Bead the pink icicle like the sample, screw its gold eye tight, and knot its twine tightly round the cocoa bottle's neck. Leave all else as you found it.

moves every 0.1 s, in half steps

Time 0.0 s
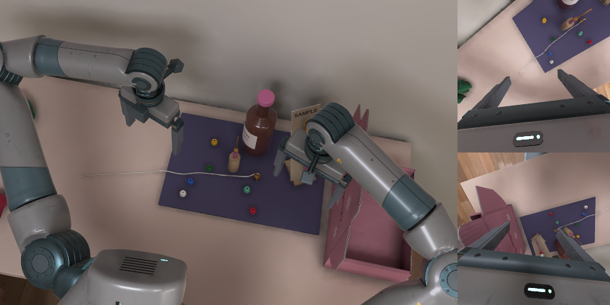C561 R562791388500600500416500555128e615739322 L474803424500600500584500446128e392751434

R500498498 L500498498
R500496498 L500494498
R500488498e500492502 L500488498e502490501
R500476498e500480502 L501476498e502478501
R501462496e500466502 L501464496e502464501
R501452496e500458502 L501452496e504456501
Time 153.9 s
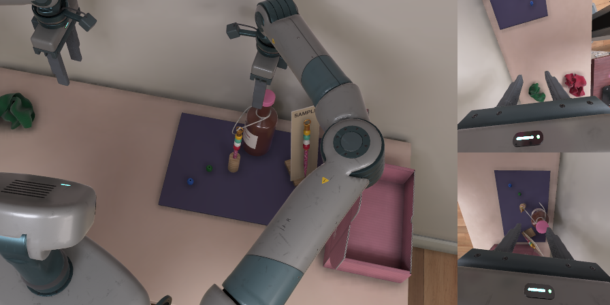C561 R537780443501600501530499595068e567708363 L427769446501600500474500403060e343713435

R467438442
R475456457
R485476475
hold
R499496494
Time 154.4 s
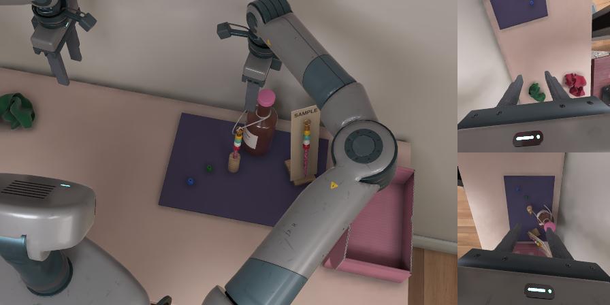C561 R533773437501600500530499595068e569702359 L427769446501600500474500403060e343713435

hold
hold
hold
hold
hold
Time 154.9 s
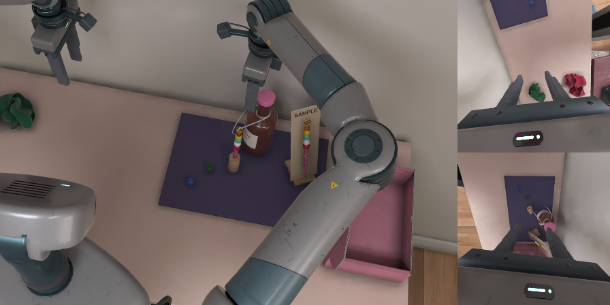C561 R533773437500600500530500595068e569702359 L427769446501600500474500403060e343713435

hold
hold
hold
hold
hold
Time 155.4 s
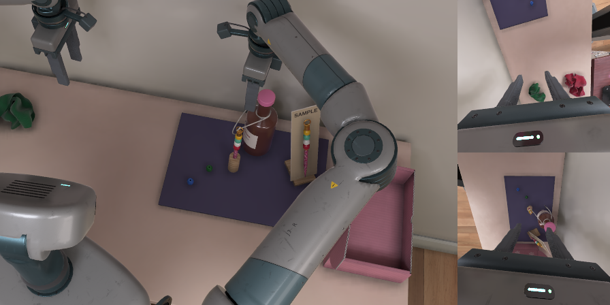C561 R533773437500600500530500595068e569702359 L427769446501600500474500403060e343713435

done
